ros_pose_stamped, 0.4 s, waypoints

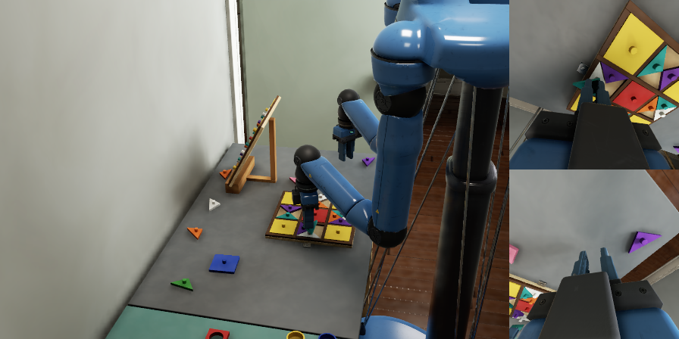R 265 -446 858, 1 1 -100, -69 -72 -1, 25. L 321 21 864, -2 0 -100, 34 -94 -1, 10. Base. Camera 60 1460 1858, 25 -84 -48, -97 -26 -4
right_pose: {position: {x: 0.2652, y: -0.4463, z: 0.8579}, orientation: {x: -0.928, y: 0.373, z: -0.001, w: 0.006}}
right_gripper: {position: 0.0252}
left_pose: {position: {x: 0.3206, y: 0.0212, z: 0.8642}, orientation: {x: -0.985, y: -0.171, z: 0.009, w: 0.003}}
left_gripper: {position: 0.0104}
base: {forward: 0.0000, left: 0.0000, turn_left: 0.000}

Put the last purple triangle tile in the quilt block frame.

right_pose: {position: {x: 0.2049, y: -0.5114, z: 0.8545}, orientation: {x: -0.940, y: 0.341, z: -0.001, w: 0.001}}
left_pose: {position: {x: 0.3021, y: -0.0077, z: 0.8515}, orientation: {x: -0.980, y: -0.197, z: 0.009, w: -0.018}}
left_gripper: {position: 0.0004}
base: {forward: 0.0000, left: -0.0001, turn_left: 0.000}
